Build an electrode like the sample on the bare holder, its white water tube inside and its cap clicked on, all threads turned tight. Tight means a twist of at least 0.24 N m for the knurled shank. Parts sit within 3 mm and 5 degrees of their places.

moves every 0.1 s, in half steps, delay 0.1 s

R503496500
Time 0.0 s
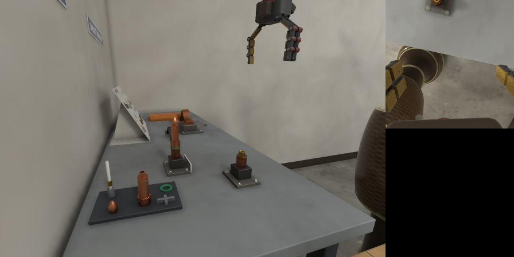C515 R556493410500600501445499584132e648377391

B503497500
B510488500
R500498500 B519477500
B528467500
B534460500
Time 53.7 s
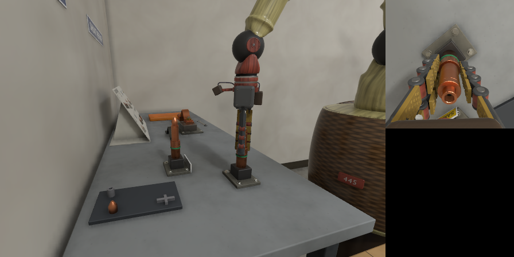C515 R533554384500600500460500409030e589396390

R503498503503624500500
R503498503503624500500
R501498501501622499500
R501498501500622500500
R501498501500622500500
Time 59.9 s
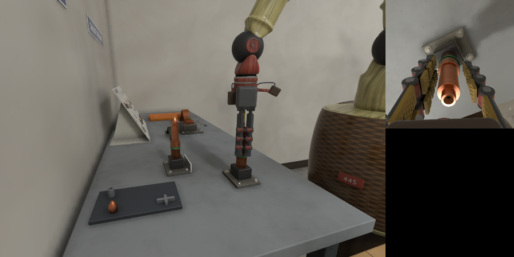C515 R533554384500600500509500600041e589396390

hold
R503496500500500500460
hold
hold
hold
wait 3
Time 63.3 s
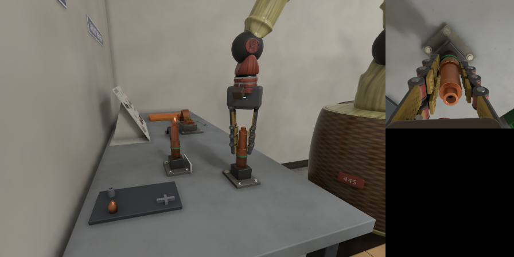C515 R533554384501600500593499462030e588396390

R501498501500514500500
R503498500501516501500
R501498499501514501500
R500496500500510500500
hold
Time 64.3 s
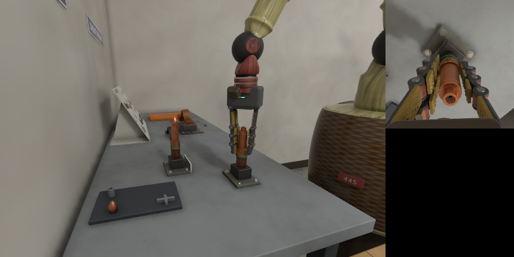C515 R533554384501600499586499449030e589396390

R500496500501504501512
hold
R501496501500502500500
hold
R504498501
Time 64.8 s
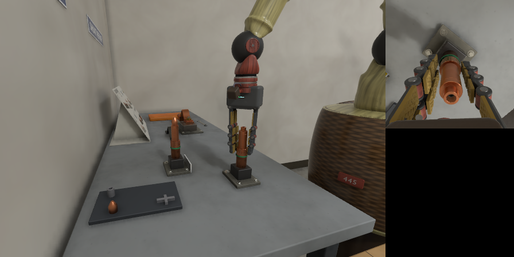C515 R533554384501600500585499448040e589396390

R503498500
R503494500
R503482500
R503466500
R503440500
R501418499
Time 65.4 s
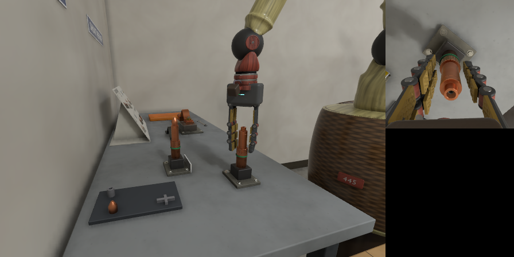C515 R533551384501600500585499448043e591395390

R500402497500498500500
R493398493500496500500
R468408482500492500500
R440432468501490499500
R418472457500488497500
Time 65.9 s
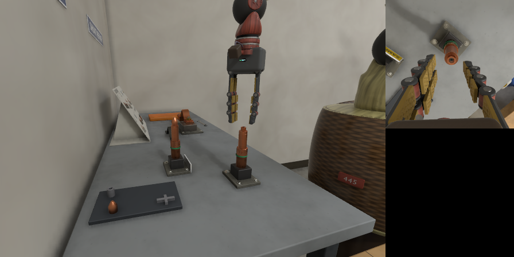C515 R532530383499600500586500450043e604385391

R408504453499488499500
R408528453500488500500
R411538456500486503500
R415542457499486501500
R417544458499486501500
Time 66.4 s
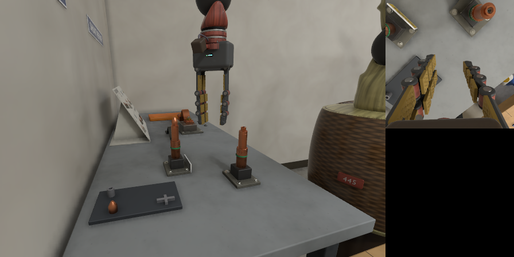C515 R507530371501600501592499460043e587393385

R415546457500486503500
R414548456499486504500
R415548454499484504500
R415548457499486501500
R415546457499486501500
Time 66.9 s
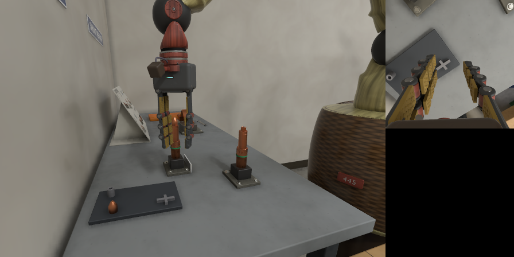C515 R486541361501600501596499471043e567410378

R415546457499486504500
R415546454499486504500
R417544455499488504500
R424542459499490504500
R433538464499492504500
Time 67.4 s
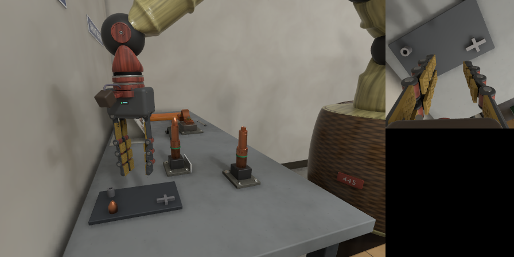C515 R461554349501600501599499484043e550433371

R452528473499494501500
R468518482499496501500
R487506491
R498498496
hold
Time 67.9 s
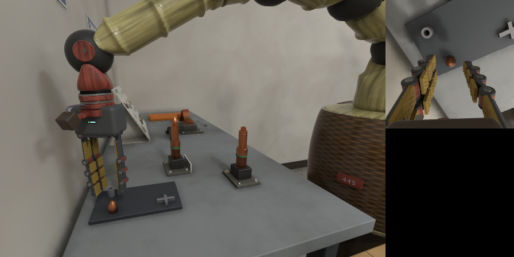C515 R449562343501600501599499489043e543450368

R503496500
R503500500
R503510497
R504522496
R505538494
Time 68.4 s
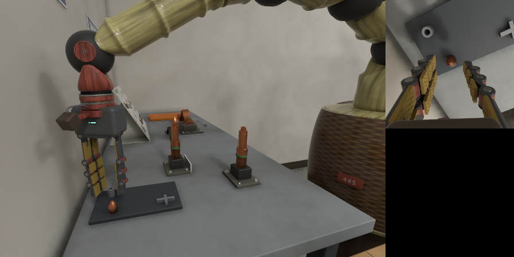C515 R449562343500600500599500489043e543451368

R505544497
R504538498
R503524500
R504510501
hold
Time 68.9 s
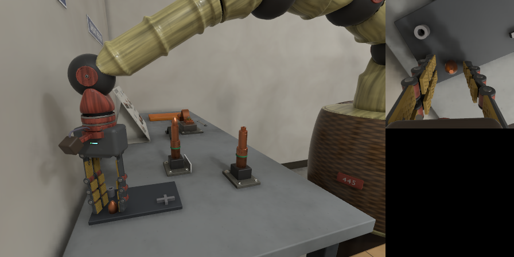C515 R449572342500600500599500489043e541457367

hold
hold
R503496500500500500460
R503496500500500500460
R503496500500500500460
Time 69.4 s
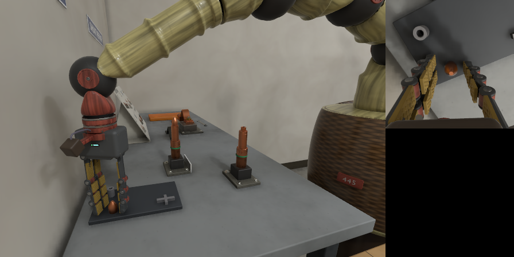C515 R449573342500600500599500489043e541458367

hold
R506496500
R506496500500500500461
hold
hold
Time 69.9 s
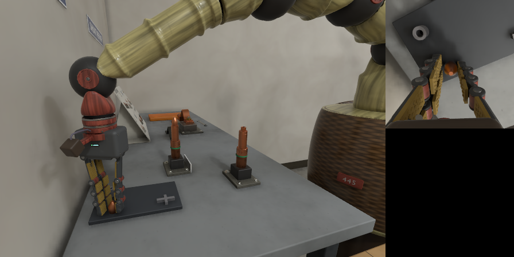C515 R449573342500600500599500489020e541458367

hold
hold
R503494500
R504480501
R509462502
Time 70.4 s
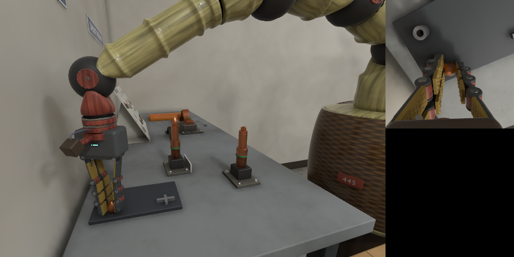C515 R449573342500600500599500489018e541458367

R523438510
R542422519
R561420530
R579426538500500500500
R589436544
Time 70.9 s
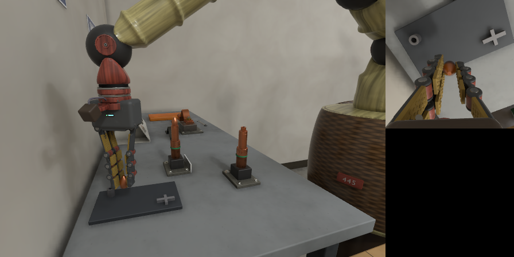C515 R458557347499600500599501489018e547439369

R593444545
R596452548
R598456549
R598456549
R599458548
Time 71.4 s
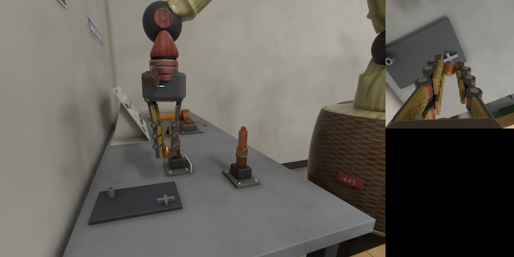C515 R483544359499600500599501489018e564414377

R601458549
R599458551
R599458551
R598458549
R599460551
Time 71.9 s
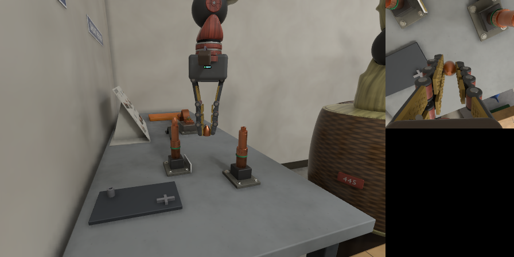C515 R505535370499600499599501489018e584396384

R599464548
R595476547
R583488542
R557506529
R529520515
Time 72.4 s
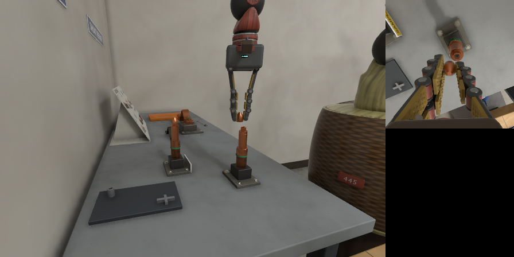C515 R531528383499600499599501489018e604385391

R509518505
hold
hold
hold
hold
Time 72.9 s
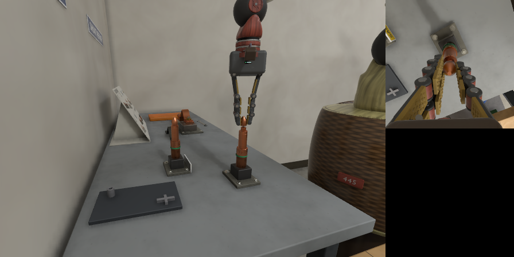C515 R533532384500600500599500489018e604386391

hold
R501500499
R501502499
R503504500
R503506503
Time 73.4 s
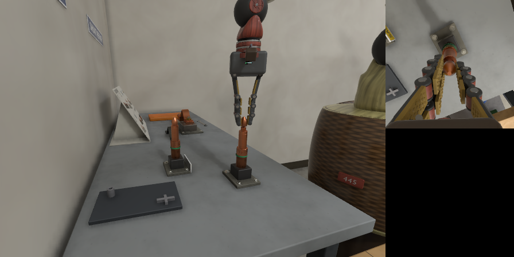C515 R533532384500600500599500489018e604386391

R503506503
R503506500
R501506499
R503508500
R503508500
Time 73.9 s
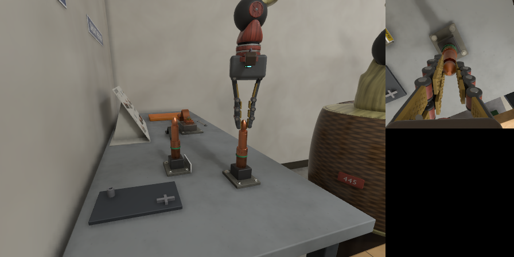C515 R533535384500600500599500489018e603387391

R503506500
R501506501
R501508501
R501510501
R501512501
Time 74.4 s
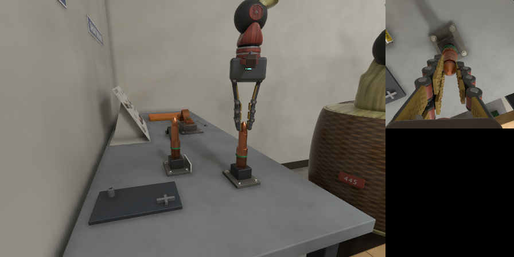C515 R533536384500600500599500489018e601388391

R501514501
R500498500
hold
hold
hold
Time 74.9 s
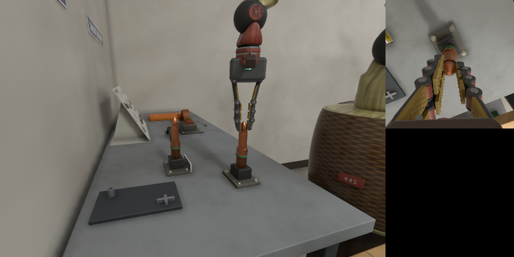C515 R533536384500600500599500489018e601388391

hold
hold
R501494501
R501492501
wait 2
R504496501
hold
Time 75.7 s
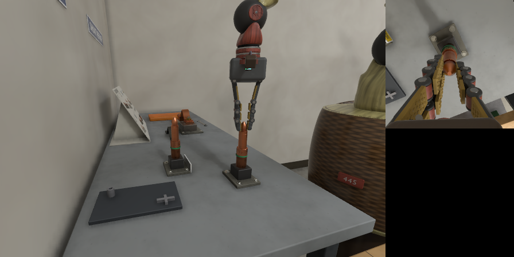C515 R533536384500600500599500489018e602388391

hold
hold
R503496500
hold
hold
hold
R503496500500500500530
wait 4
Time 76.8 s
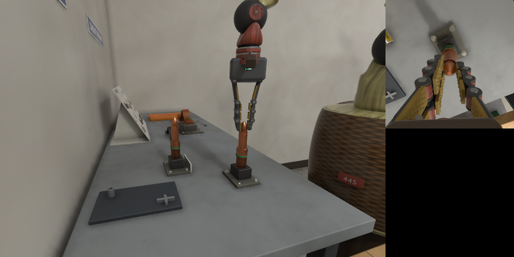C515 R533536384500600500599500489019e602388391

hold
hold
hold
hold
hold
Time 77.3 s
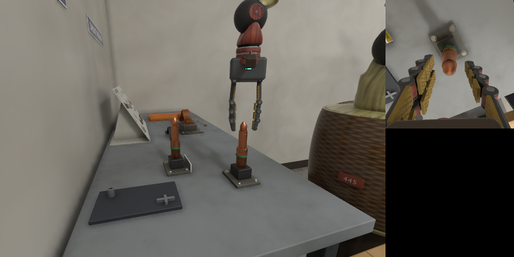C515 R533536384500600500599500489048e602387391

R501494501
R501482501
R501464501
R503444500
R503432500
R503426500
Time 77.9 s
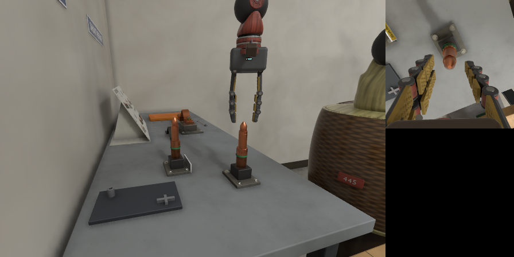C515 R533528384500600500599500489048e606385391

R503430500
R501444499
R501462499
R501480499
R501492501
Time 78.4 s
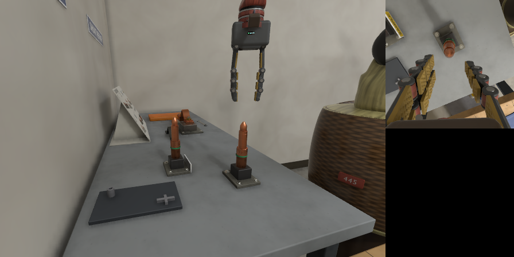C515 R533514384500600500599500489048e615380392

hold
hold
hold
hold
hold
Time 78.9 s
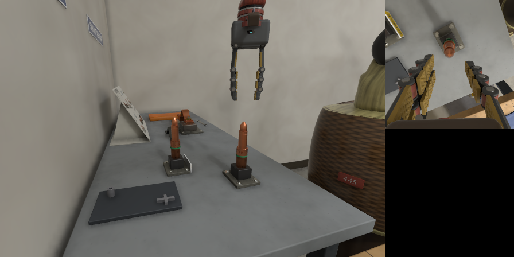C515 R533514384500600500599500489048e615380392

hold
hold
hold
hold
hold
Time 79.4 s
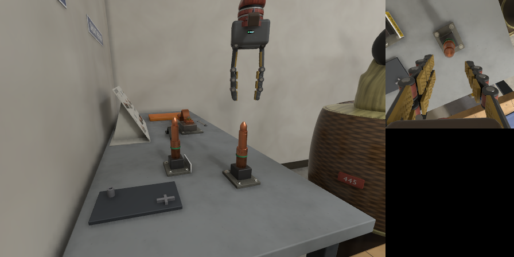C515 R533514384500600500599500489048e615380392

done
